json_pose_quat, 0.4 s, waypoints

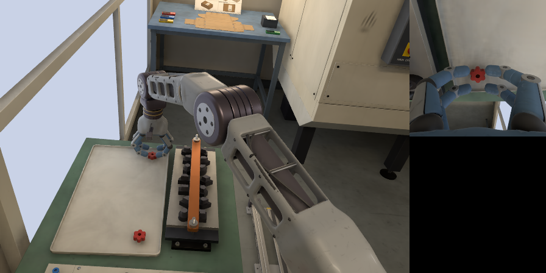R 667 -671 846, 0 0 -100, 100 0 0, 24, tips 18 -20 130, 18 20 130, -18 20 130, -18 -20 130. Base. Camera 577 201 1518, -7 -83 -56, -99 2 10
{"arm": {"position": [0.667, -0.671, 0.846], "rotation": [0.001, -0.705, -0.709, -0.002], "gripper": 0.024, "thumb": [0.018, -0.020, 0.130], "index": [0.018, 0.020, 0.130], "middle": [-0.018, 0.020, 0.130], "ring": [-0.018, -0.020, 0.130]}, "base": [0.000, 0.000, 0.000]}

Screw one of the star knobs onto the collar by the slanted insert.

{"arm": {"position": [0.667, -0.671, 0.827], "thumb": [0.019, -0.020, 0.130], "index": [0.018, 0.019, 0.131], "ring": [-0.018, -0.019, 0.130]}}
